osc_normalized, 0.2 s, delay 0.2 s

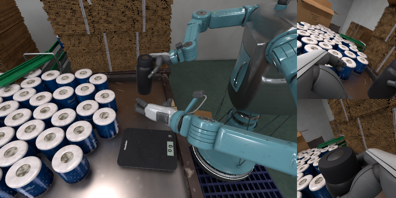R 591 213 181, 44 76 -48, 86 -50 0, 67, tips 13 7 124, 21 88 125, 4 90 125. L 496 387 180, 31 -86 -41, -94 -34 0, 96, tips 15 12 123, 21 -106 124, 4 -106 125. Camera 408 781 565, 20 -71 -68, -96 -28 1

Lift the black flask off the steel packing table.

[-0.125, 0.191, 0.014, -0.002, 0.001, 0.174, -0.09, 0.000, 0.000, 0.000, 0.000, 0.000, 0.000, 0.000, 0.000, 0.000, 0.000, 0.000, 0.000, 0.000, 0.000, 0.000, -1.00, 0.000, 0.000, 0.000, 0.000, 0.000, 0.000, 0.000, 0.000, 0.000]
